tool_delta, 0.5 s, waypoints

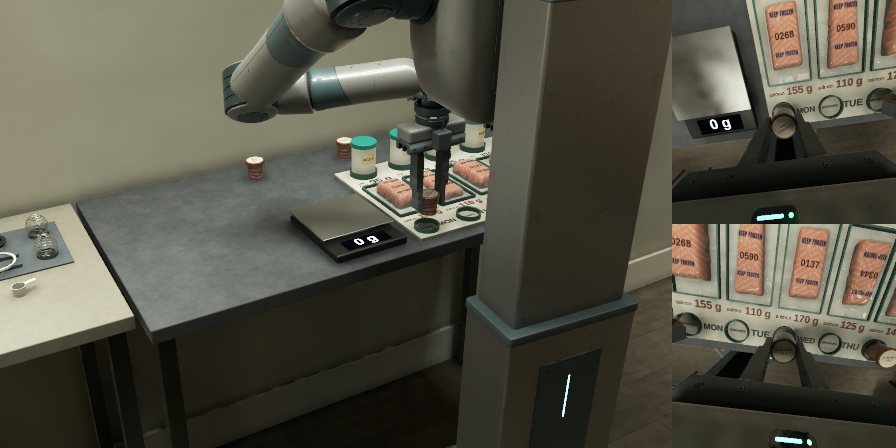R 359 688 1499, 0 100 0, 88 0 48, 42. L 176 689 1399, 0 100 0, 88 0 48, 42. Base. Camera 761, -1 47 88, 100 1 0

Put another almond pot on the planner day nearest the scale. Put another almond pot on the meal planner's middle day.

R500501515500500500492 L499499515500500500492 B500500500
